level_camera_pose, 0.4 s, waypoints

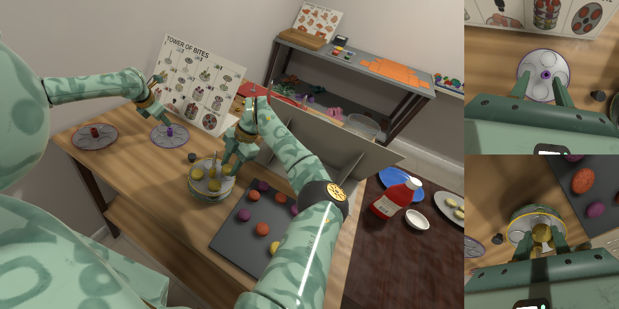R 74 515 458, -22 96 -16, 57 -1 -83, 39. L -179 525 673, 32 87 38, 75 1 -66, 46. Base. Camera 605, 11 70 71, 99 -16 0
R518629364478596484557499417039 L455631418532587538575501434046 B500500500

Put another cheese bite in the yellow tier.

R519629364478597485556500417037
